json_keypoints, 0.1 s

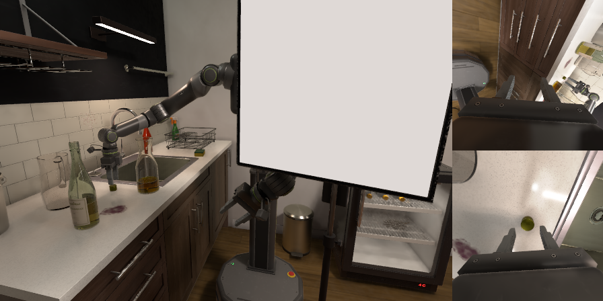R 347 -657 963, 0 -1 -100, -94 -33 0, 51. L 548 -38 972, -14 -71 -69, 20 -70 68, 55. Camera 1213 131 1359, -94 -26 -24, -26 96 -1
{"right": {"points": [346.7, -656.0, 1082.7, 380.9, -644.8, 962.7, 313.6, -668.7, 962.6]}, "left": {"points": [564.1, 47.6, 1054.4, 555.1, -64.0, 997.2, 540.4, -11.4, 945.9]}}

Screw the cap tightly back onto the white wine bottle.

{"right": {"points": [344.9, -656.7, 1080.6, 379.3, -645.3, 960.7, 312.0, -669.1, 960.4]}, "left": {"points": [564.3, 47.8, 1054.2, 555.2, -63.8, 997.0, 540.5, -11.2, 945.8]}}
